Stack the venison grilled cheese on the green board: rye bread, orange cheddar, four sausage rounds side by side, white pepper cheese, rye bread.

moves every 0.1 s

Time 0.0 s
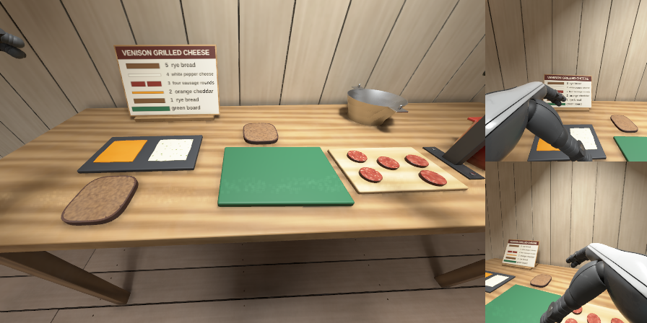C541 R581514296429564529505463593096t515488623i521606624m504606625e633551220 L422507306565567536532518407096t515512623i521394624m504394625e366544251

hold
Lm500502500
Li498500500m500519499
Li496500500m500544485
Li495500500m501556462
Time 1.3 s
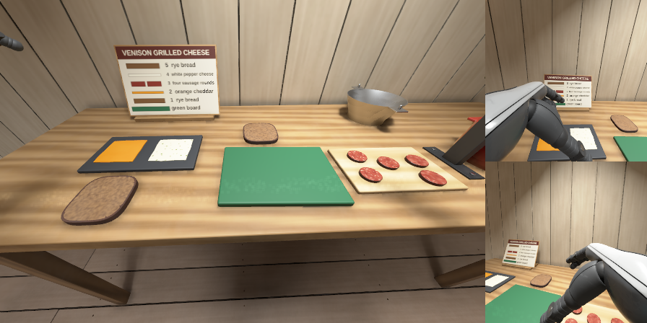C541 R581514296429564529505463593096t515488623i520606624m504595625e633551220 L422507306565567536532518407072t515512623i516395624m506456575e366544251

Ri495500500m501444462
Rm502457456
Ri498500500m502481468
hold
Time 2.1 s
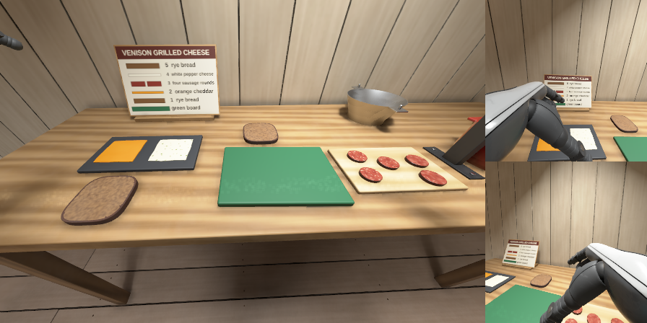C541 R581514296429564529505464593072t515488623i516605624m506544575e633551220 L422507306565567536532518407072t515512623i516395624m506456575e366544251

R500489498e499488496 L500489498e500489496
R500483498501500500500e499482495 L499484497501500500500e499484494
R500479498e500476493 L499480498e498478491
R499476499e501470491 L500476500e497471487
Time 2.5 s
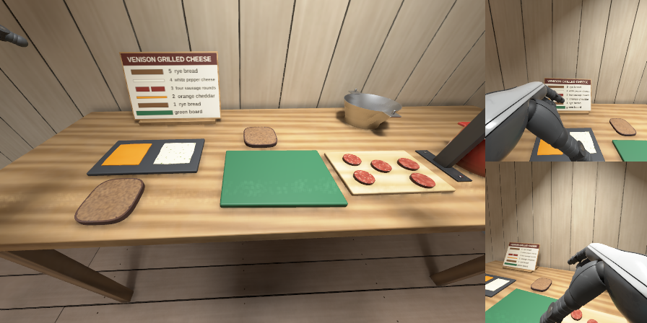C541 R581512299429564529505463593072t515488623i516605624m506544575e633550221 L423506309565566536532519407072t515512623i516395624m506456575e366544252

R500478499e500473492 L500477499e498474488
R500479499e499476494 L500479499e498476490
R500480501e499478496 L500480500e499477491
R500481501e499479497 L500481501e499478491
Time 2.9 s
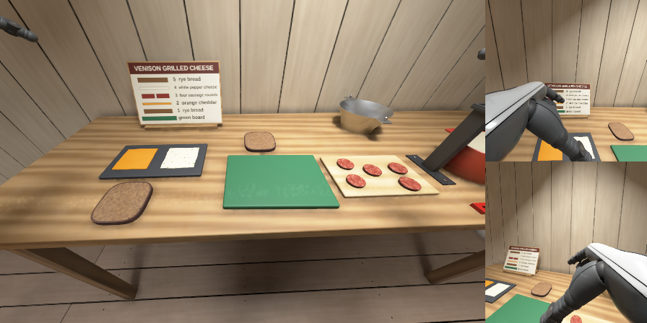C541 R582512303429564529505463593072t515488623i516605624m506544574e634548223 L423505313565566536532519407072t515512623i516395624m506456574e366541251

R500482500e498481498 L500482500e499479492
R500479500e498479499 L500479500e498475489
R500478500e498478499 L500478500e498474489
R500478500e498479500 L500478500e498473489
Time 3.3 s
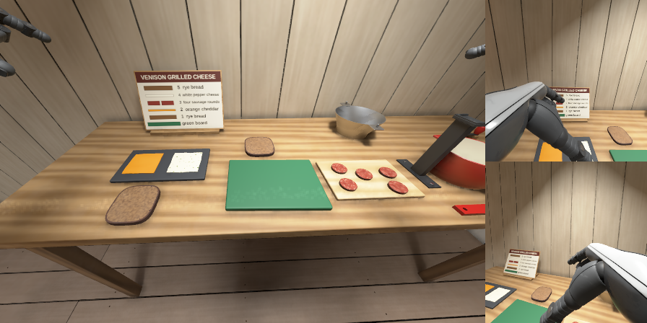C541 R582512307429564529505463593072t515488623i516605624m506544574e634548227 L424506318565566536532519407072t515512623i516395624m506456574e366539252

R500480501e498481501 L500479500e498475490
R500480501e498482502 L500480500e498475490
R500481500e498483502 L500481500e498475489
R500483500e498484501 L500483500e499477490
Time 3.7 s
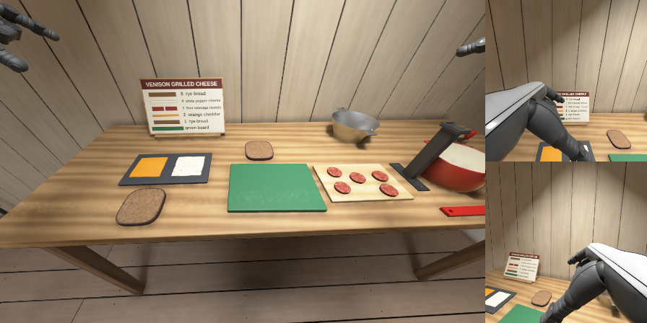C541 R583512311429564529505463593072t515488623i516605624m506544574e633548231 L424505321565566536532519407072t515512623i516395624m506456574e365536250

R500484500e498485500 L500484500e499480492
R500483500e498484500 L500483501e499478491
R500481500e497482501 L500480501e499473489
R500478500e497480502 L500478500e499468486
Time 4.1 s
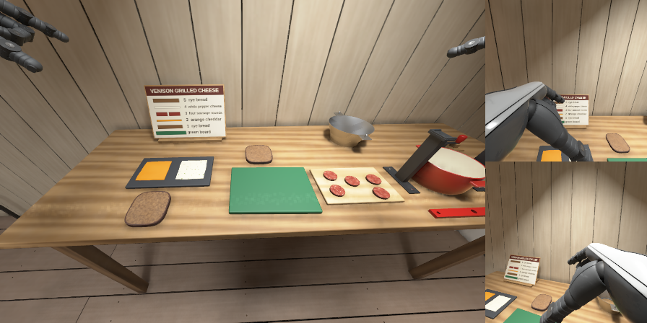C541 R583513315429564529505463593072t515488623i516605624m506544574e633550235 L425506325565566536532519407072t515512623i516395624m506456574e365535250

R500480501e497480501 L500480500e499470488
R500480501e497480501 L500480501e499471489
R500479501e497479501 L500478501e499468488
R500478501e497479502 L500478501e500465487
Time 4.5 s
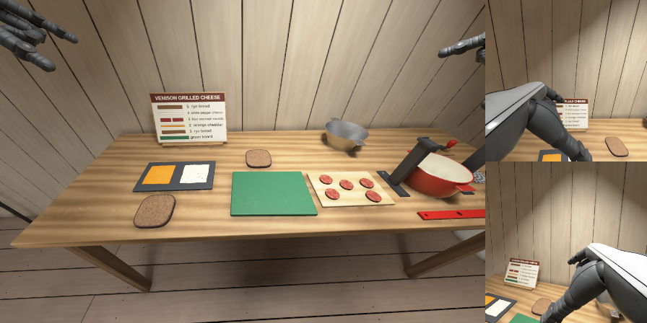C541 R584514319429564529505463593072t515488623i516605624m506544574e632551239 L425507329565566536532519407072t515512623i516395624m506456574e366531248

R500479501e497480502 L500479501e500468489
R501481501e497481501 L500481502e500472492
R501485501e498482498 L500485501e499478496
R500490501e498487498 L501490501e499485498
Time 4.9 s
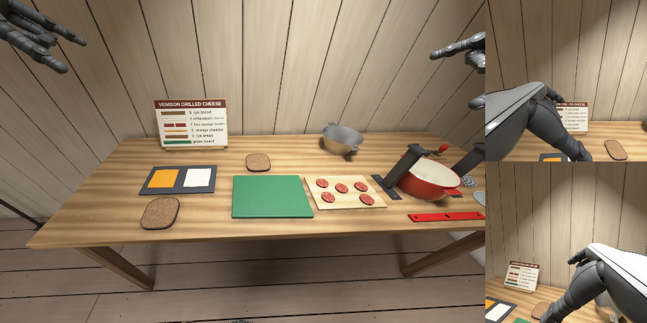C541 R584515322429564529505463593072t515488623i516605624m506544574e631552243 L426509332565567536532519407072t515512623i516395624m506456574e366528247

R500495501499500500500e499494501 L501495501500500500500e500491499
R500499501e499499503 L500499501499500500500e501496499
R500500501
hold
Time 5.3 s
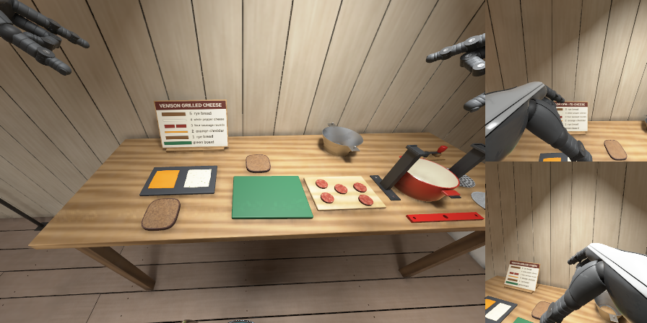C541 R584516323429564528505464593072t515488623i516605624m506544574e630552243 L426509333565567535532518407072t515512623i516395624m506456574e366526247

hold
hold
L498511499501502503500t500497501i499503501
L498524498501505507500t500491501i499508501
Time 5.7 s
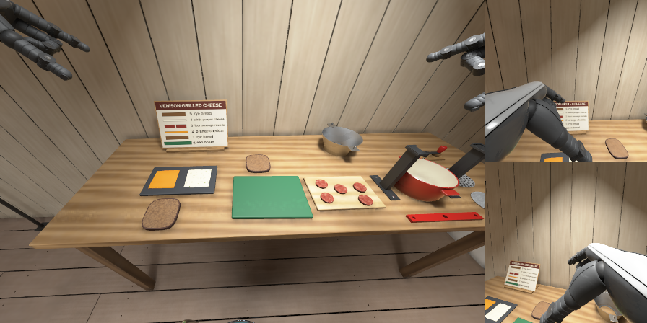C541 R584516323428564529505464593072t515488623i516605624m506544574e630552243 L425511333565568535531519407071t515512623i516395624m506456574e365530249

L497538498502508511500t500489501i500511501e512576550
L496548497503509514500t500489500i500512500
L493555495502509515500t500490497i500512492
L493555494502510515500t500489492i500513486
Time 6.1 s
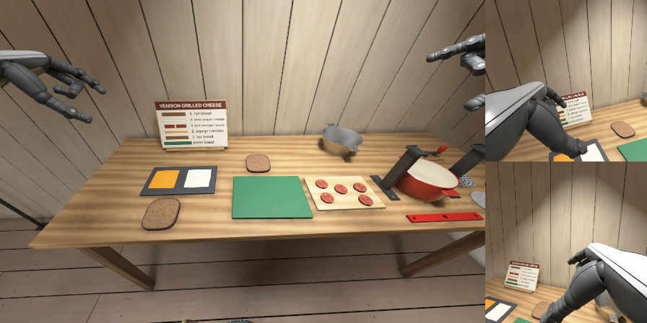C541 R584516323429564528505464593072t515488623i516605624m506544574e631552243 L423532331555578530513528405046t515496623i515414621m506456574e372560264

L493554495502510515500t501486483i501512483
L494553496502510515500i501510489
L495551496502510516500t500490489i501509495
L495549497503511516500t500493496i501503499
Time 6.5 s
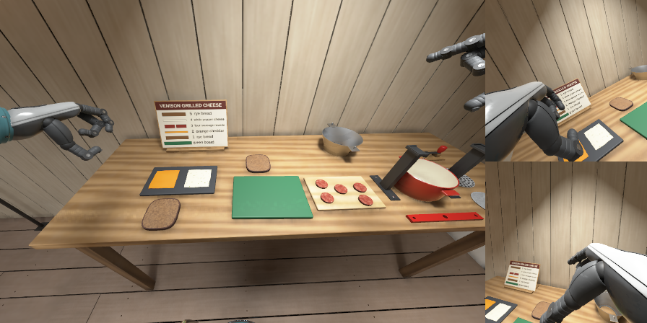C541 R584516323429564528505464593072t515488623i516605624m506544574e631552243 L420554329541587527493532406026t516482607i517427607m506456574e379579259

L494550497503511516500t500497499i500503500
L494552497503510516500t500497500
L495553496503510516500t500501500i500501500
L495553495503511516500t500497499i501504499m500500498
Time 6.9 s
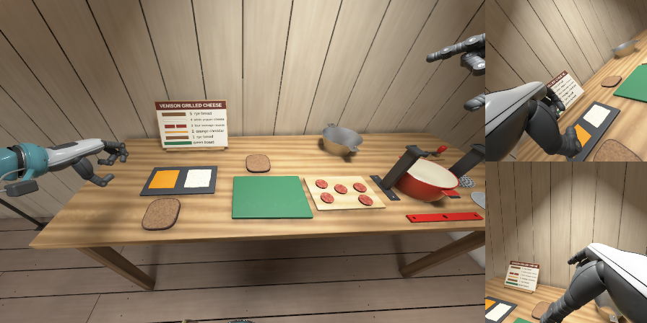C541 R584516323429564528505464593072t515488623i516605624m506544574e631552243 L417576328524593526471532410022t516479607i517428607m506456574e385591249

L495553495502510515500t500501500i500501500m500501500
L495554495502510514500t500499500i500502500
L495555493503510514500t500499500i499499500m500500501
L495555492503509514500i500499500
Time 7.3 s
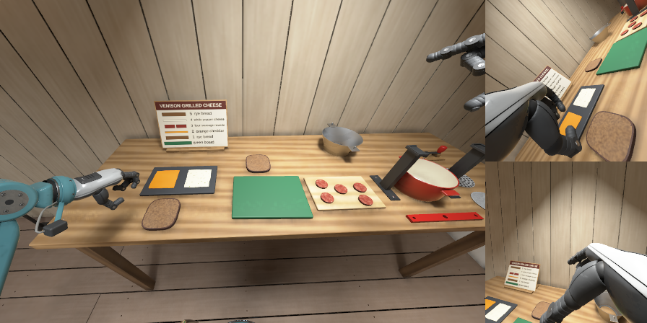C541 R584516323429564528505464593072t515488623i516605624m506544574e631552243 L414599325509596527452528417019t516478606i517430607m506457574e391598236

L495555492503509515500e515510471
L496552493503509514500e514507475
L497543494502508512500e510504481
L497531495501506509500
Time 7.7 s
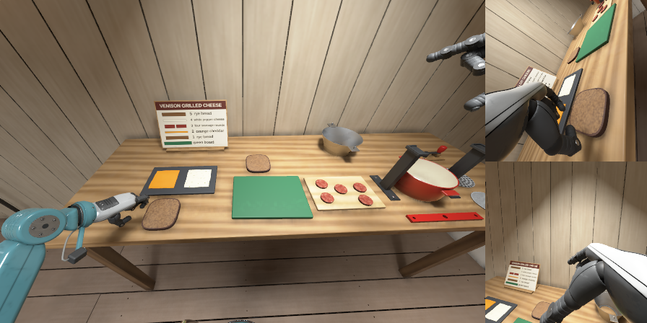C541 R584516323429564528505464593072t515488623i516605624m506544574e631552243 L412617323496595530439521423019t516477606i517429607m506456574e396601225

L498516497
L499505499
hold
hold
L501508502500501500500
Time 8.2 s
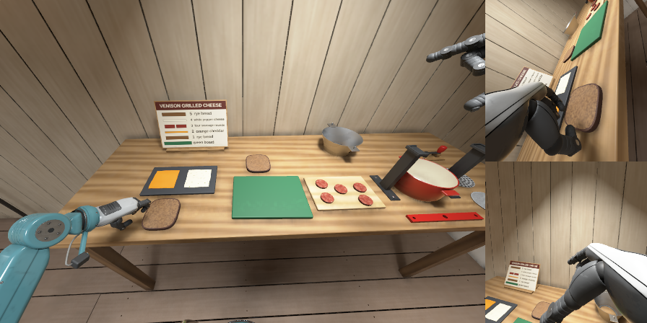C541 R584516323429564528505464593072t515488623i516605624m506544574e631552243 L412622322493595530437519425019t516477606i517429607m506456574e397601223

L502517504500502500500
L503523504500503500500
L502523504501503500500
L502520503501502500500
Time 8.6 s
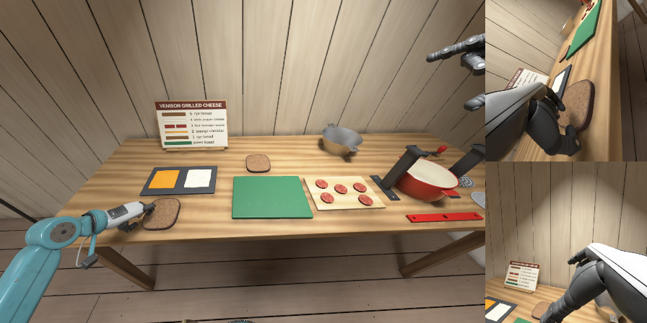C541 R584516323429564528505464593072t515488623i516605624m506544574e631552243 L413630324494595531434519427019t516477606i517429607m506456574e398602223

L501516501500501500500
L501514500
L500512500
L500508500
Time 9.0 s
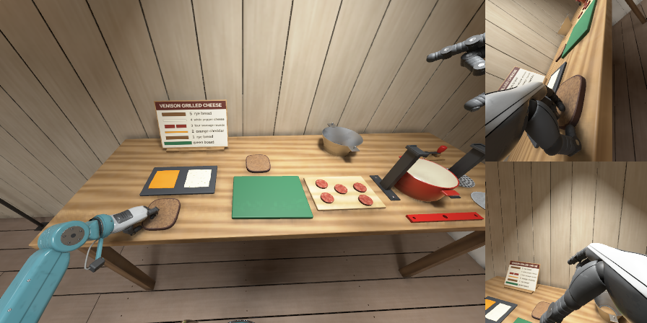C541 R584516323429564528505464593072t515488623i516605624m506544574e631552243 L413636324494595531433519428019t516477606i517429607m506456574e399603223

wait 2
Lt501500501i500500501
hold
Lt501496501i500505501
Lt501495500
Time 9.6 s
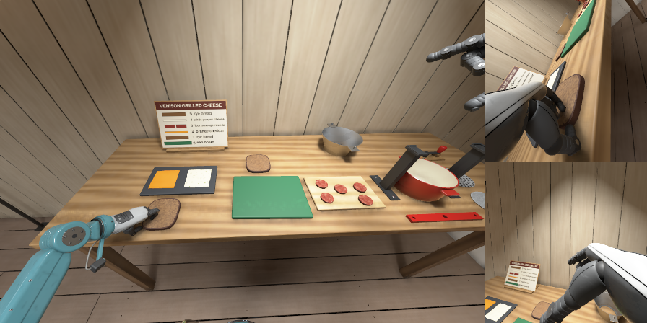C541 R584516323429564529505464593072t515488623i516605624m506544574e631552243 L413637324494595531433519428017t516476606i517431608m506456574e400603223

Li501505500
Li501506499
Li501506499
Lt501498500
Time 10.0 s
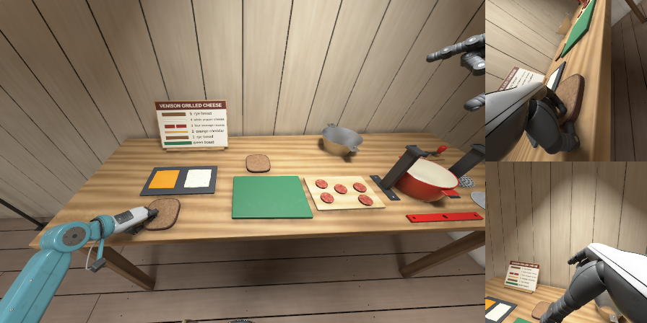C541 R584516323429564528505464593072t515488623i516605624m506544574e631552243 L413637324494595531433519428011t517472606i518437608m506456574e400603223

Lt501497500i501505500
Lt501496500i501505500
Lt500496500i500505500
Lt500496500i500506499
Lt500496500i500506499
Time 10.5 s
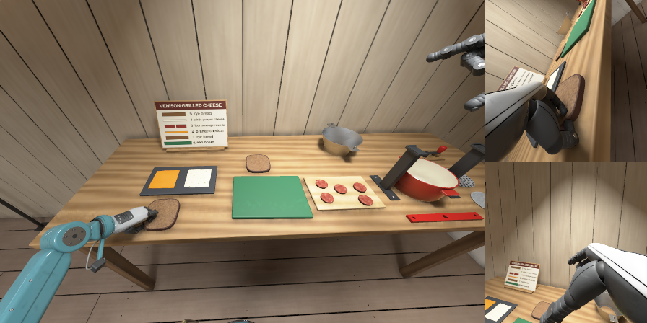C541 R584516323429564528505464593072t515488623i516605624m506544574e631552243 L413637324494595531433519428006t517469606i518440609m506456574e400603223

Li501506499
Lt500496500i500500499
Lt500496500
hold
Lt500496500
hold
Lt500497499
Lt500497499
hold
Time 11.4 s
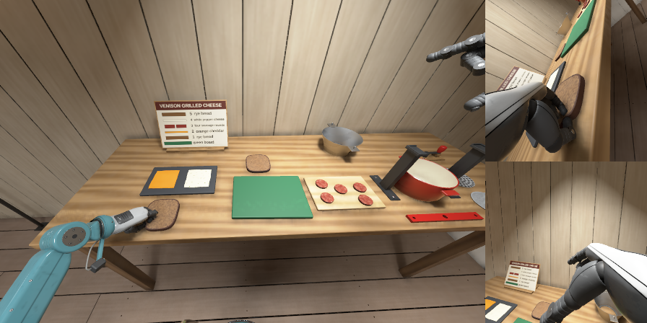C541 R584516323429564528505464593072t515488623i516605624m506544574e631552243 L413637324494595531433519428000t517462607i518441608m506456574e400603223

Lt501496500
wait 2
Lt500496499
Lt500496499
Lt500495499
Lt500500499i500501500
Lt501497497i501505498m500500499
Lt502493495i502509496m500500497
Lt502490494i502511495
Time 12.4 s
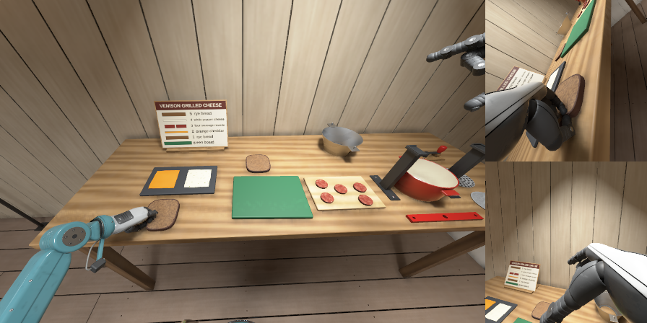C541 R584516323429564528505464593072t515488623i516605624m506544574e631552243 L413637324494595531433519428000t518458606i519442608m506456573e400603223

L500496501m500500497
L501488502m500500497
L502481503m500500497e498500505
L503479503m500500497
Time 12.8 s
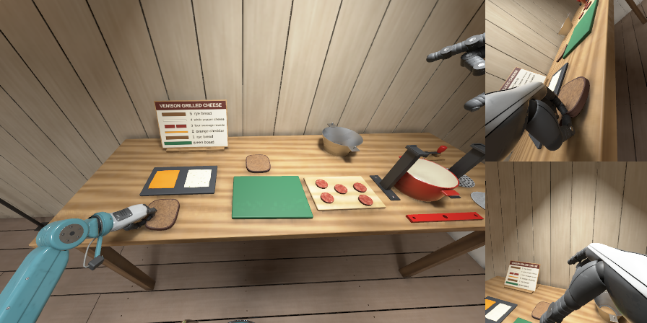C541 R584516323429564528505464593072t515488623i516605624m506544574e631552243 L413633325494595531433519428000t518458606i518443608m506456569e399602224

L504479504m500500497
L504478505m500500497
L506471507501500499500m500500497
L509460510m500500497
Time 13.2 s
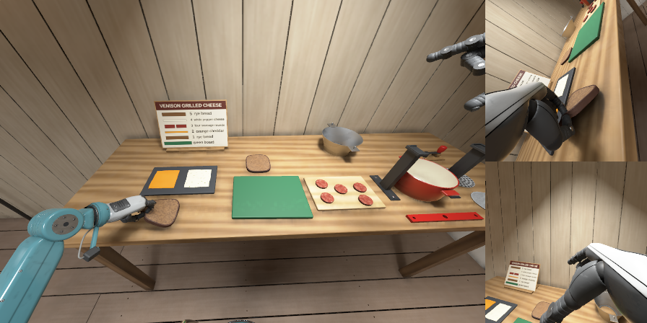C541 R584516323429564528505464593072t515488623i516605624m506544574e631552243 L415623327494595531433520428000t518458606i518443608m506456566e397602228

L512452513501500499500
L513448514501500499500m500499498e488492536
L512450513501500499500e489490536
L510458511501500499500e490489532
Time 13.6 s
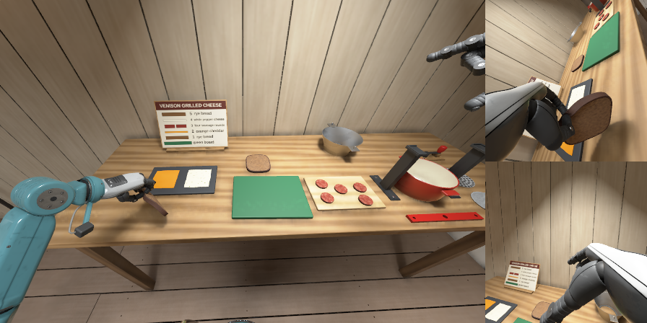C541 R584516323429564528505464593072t515488623i516605624m506544574e631552243 L420602332495594533434522428000t518458606i518443608m506455563e391598242

L507472507
L503487503
hold
hold
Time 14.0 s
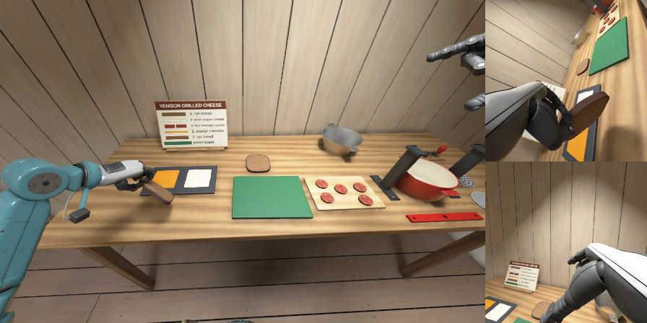C541 R584516323429564528505464593072t515488623i516605624m506544574e631552243 L422595334496594533434522428000t518458606i518443608m506455563e389596247

hold
hold
hold
hold
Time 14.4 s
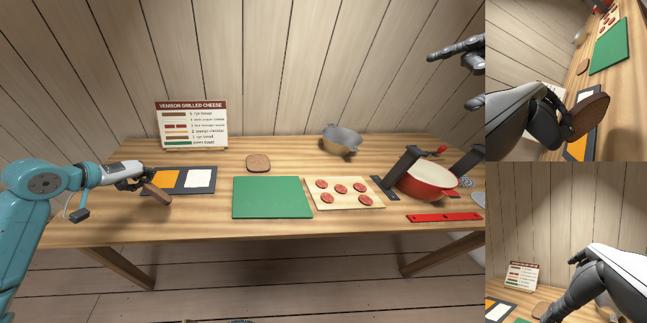C541 R584516323429564528505464593072t515488623i516605624m506544574e631552243 L422595334496594533434522428000t518458606i518443608m506455563e389596247

hold
hold
hold
Lt502491495
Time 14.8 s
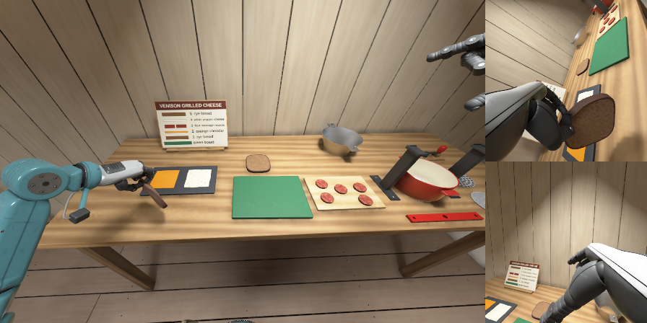C541 R584516323429564528505464593072t515488623i516605624m506544574e631552243 L422595334496594533434522428000t518458606i518443608m506455563e389596247

hold
hold
hold
hold
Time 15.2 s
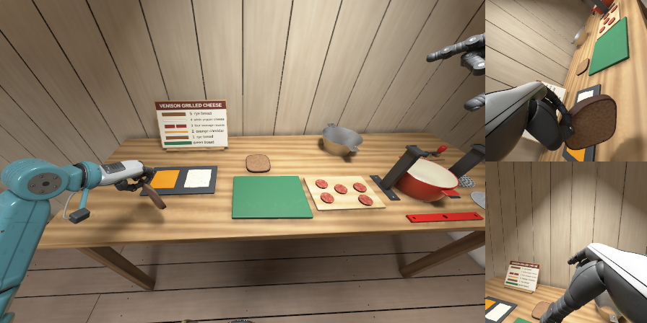C541 R584516323429564528505464593072t515488623i516605624m506544574e631552243 L422595334496594533434522428000t518458606i518443608m506455563e389596247

hold
hold
L516497504
L532494509
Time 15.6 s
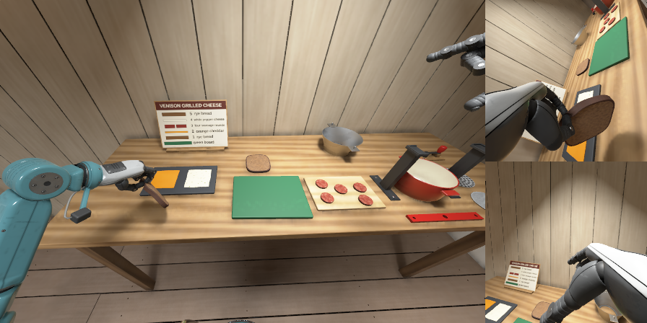C541 R584516323429564529505464593072t515488623i516605624m506544574e631552243 L424594335496594533434522428000t518458606i518443608m506455563e390596249

L546492512
L553492513e520503539
L556492514501501500500e529505542
L557493514e534505541
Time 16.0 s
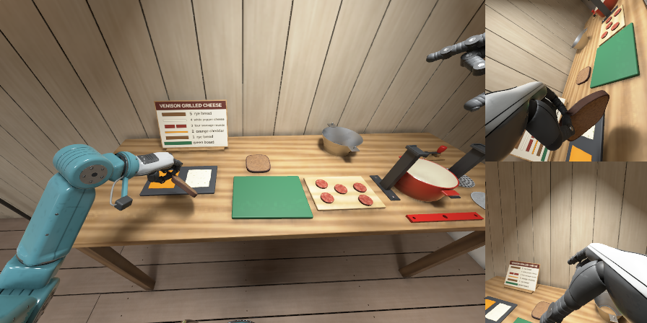C541 R584516323429564528505464593072t515488623i516605624m506544574e631552243 L442592339496594533434522428000t518458606i518443608m506455563e397596264

L557495514e538503539
L557497514501500501500e541502535
L557499514e543501531
L557500514e544499526
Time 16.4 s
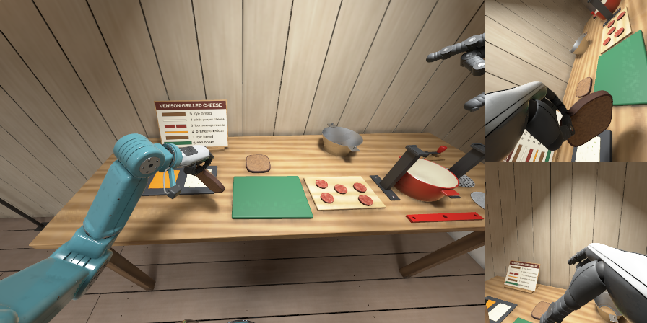C541 R584516323429564529505464593072t515488623i516605624m506544574e631552243 L469590346494594534433522429000t518458606i518443608m506455563e414597280

L557502514500501500500e544498522
L557503514
L557504514501501500500
L557505514e532486519
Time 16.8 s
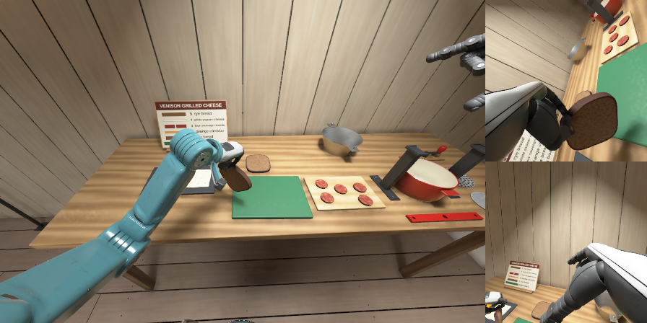C541 R584516323429564528505464593072t515488623i516605624m506544574e631552243 L493591352494594534433521429000t518458606i518443608m506455563e432596288

L556508514501501500500e523478523
L555510515e521475524
L554511515e531479517
L552513514500500500500
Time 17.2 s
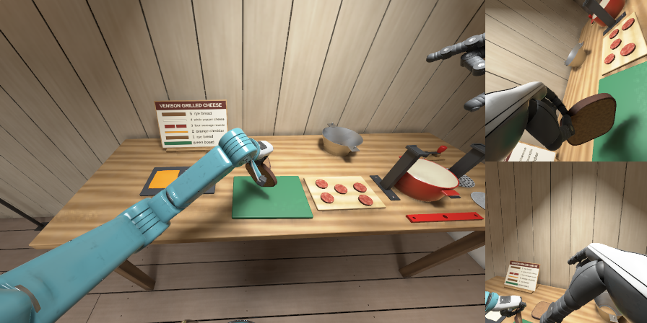C541 R584516323429564529505464593072t515488623i516605624m506544574e631552243 L513594358493593535432521430000t518458606i518443608m506455563e444586298

L541518510
L525524504
L504527495
L488527485
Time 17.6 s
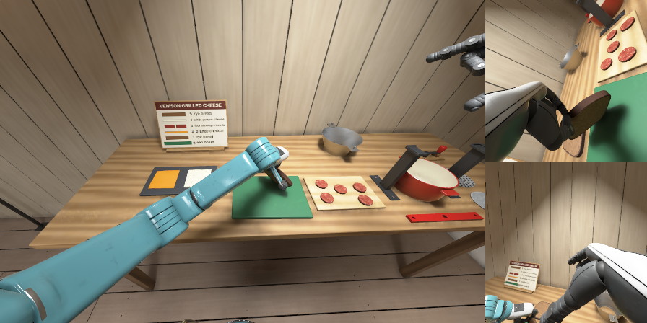C541 R584516323429564528505464593072t515488623i516605624m506544574e630552243 L527604360492594535432520430000t518458606i518443608m506455563e453586296

L480525480
L479526480
L481529482
L484531485
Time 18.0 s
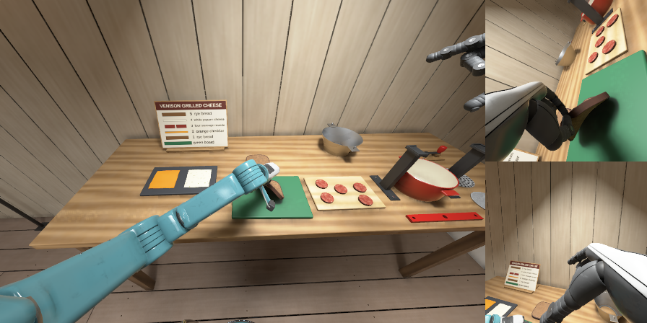C541 R584516323428564528505464593072t515488623i516605624m506544574e631552243 L519615352493593535432521430000t518458606i518443608m506455563e443595289

L488532488
L490532490
L493531493
L495527496
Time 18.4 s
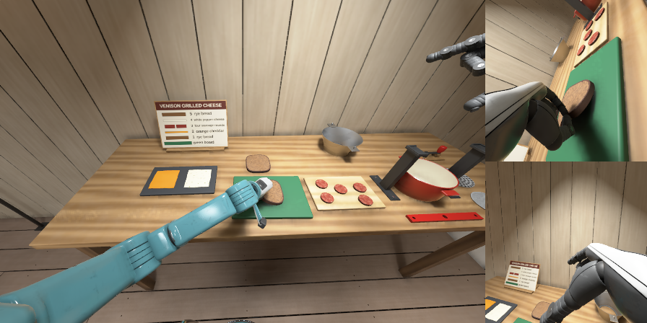C541 R584516323429564528505464593072t515488623i516605624m506544574e631552243 L515628348493594535432521430000t518458606i518443608m506455563e438601283

L498516498t501496497i501504497m500500502
Lt500507500i500496499m500501507
Lt500514501i499491500m500500508
L500500500t500515502i499490501m500501509
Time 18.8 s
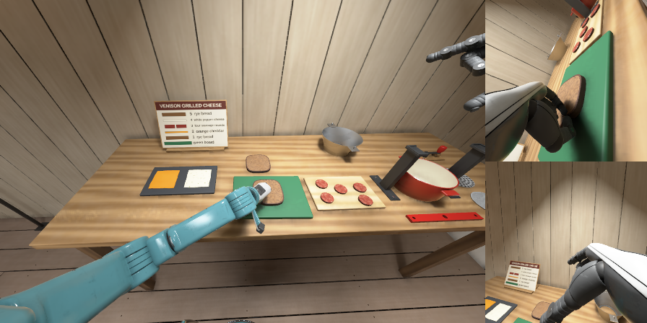C541 R584516323429564528505464593072t515488623i516605624m506544574e631552243 L515632347493594535432521430000t518463606i518440607m506456569e437602281

Li499493501
Lt500504500
hold
hold
Li500501500
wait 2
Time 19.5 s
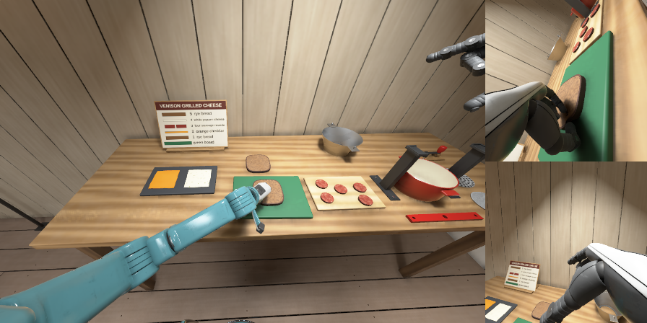C541 R584516323429564528505464593072t515488623i516605624m506544574e631552243 L515632347493594535432521430013t518473607i518434608m506457574e437602281

L496495496e493499502
L492490492
L490483491
L492476492
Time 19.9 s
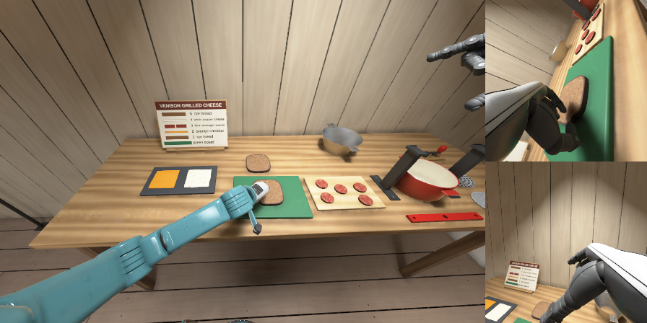C541 R584516322429564528505464593072t515488623i516605624m506544574e631552243 L512626344493594535432521430013t518473607i518434608m506457574e434601281

L494468494
L496464495
L497465498
L499470499
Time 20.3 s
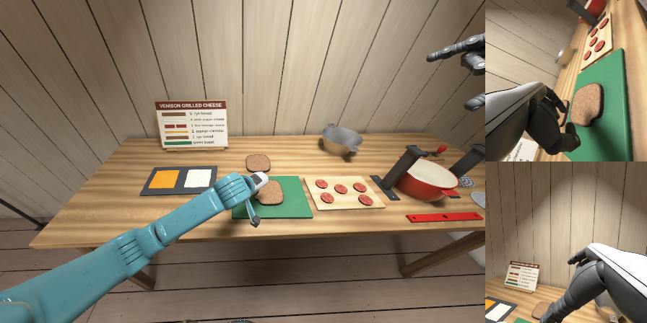C541 R584516323429564528505464593072t515488623i516605624m506544574e631552243 L510614343493593535432521430013t518473607i518434608m506457574e433599285

L500482500
hold
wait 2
L500500500
B501500500
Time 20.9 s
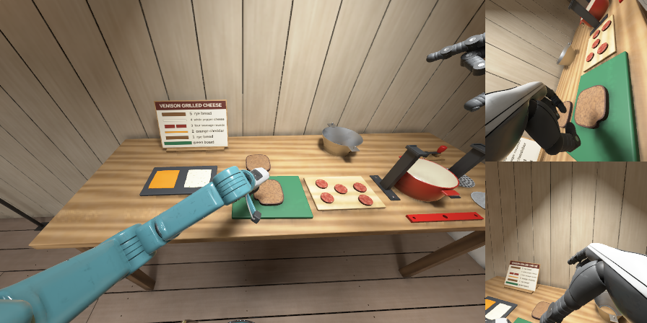C541 R584516323429564528505464593072t515488623i516605624m506544574e631552243 L510609343493594535432521430013t518473607i518434608m506457574e434598286

B509498500
B523494500
B538491500
B548488500
